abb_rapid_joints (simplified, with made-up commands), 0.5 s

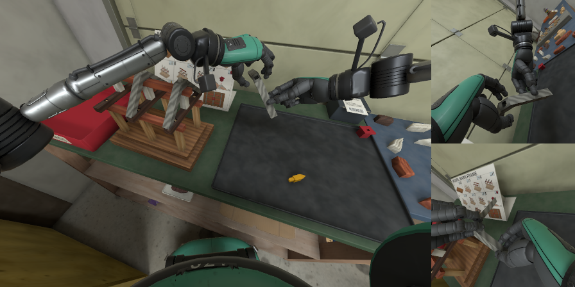R joints -5 134 -9 122 37 20 156, 477 -198 203, 0 87 -49, 94 -16 -29, 8, tips 16 36 125, 21 61 127, 4 58 126, -10 40 66, -21 39 59. L joints 86 26 -71 98 85 -34 -21, 513 -151 251, 35 -49 -80, -3 85 -53, 37, tips 15 -21 124, 24 -73 125, 6 -73 125, -10 -40 67, -22 -39 59. Torso joints 241. Base. Camera 136 -7 447, 62 -6 -78, -9 -100 1
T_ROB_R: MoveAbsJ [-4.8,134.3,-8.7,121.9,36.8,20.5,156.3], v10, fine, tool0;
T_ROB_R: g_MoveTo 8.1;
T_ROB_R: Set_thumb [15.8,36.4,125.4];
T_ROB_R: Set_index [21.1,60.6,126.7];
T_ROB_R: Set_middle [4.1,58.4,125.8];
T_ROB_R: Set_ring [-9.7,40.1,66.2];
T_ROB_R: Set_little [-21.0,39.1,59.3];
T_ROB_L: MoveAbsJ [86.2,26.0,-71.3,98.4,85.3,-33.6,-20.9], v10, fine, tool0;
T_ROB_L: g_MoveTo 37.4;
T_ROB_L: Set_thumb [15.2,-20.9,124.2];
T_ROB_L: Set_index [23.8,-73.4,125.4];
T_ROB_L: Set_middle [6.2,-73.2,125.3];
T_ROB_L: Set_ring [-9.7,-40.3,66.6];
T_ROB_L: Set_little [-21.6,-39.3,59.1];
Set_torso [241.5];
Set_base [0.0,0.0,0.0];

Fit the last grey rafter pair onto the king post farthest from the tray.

T_ROB_R: g_MoveTo 0.0;
T_ROB_R: Set_thumb [14.8,53.1,119.6];
T_ROB_R: Set_index [20.7,53.6,124.7];
T_ROB_R: Set_middle [4.7,47.9,120.6];
T_ROB_R: Set_ring [-9.8,40.1,66.3];
T_ROB_R: Set_little [-21.6,38.8,59.4];
T_ROB_L: g_MoveTo 2.3;
T_ROB_L: Set_thumb [16.5,-38.5,124.8];
T_ROB_L: Set_index [21.7,-62.2,126.0];
T_ROB_L: Set_middle [3.6,-60.4,125.5];
T_ROB_L: Set_ring [-9.7,-40.4,66.7];
T_ROB_L: Set_little [-21.4,-39.3,59.1];
Set_base [-0.1,-0.1,0.0];
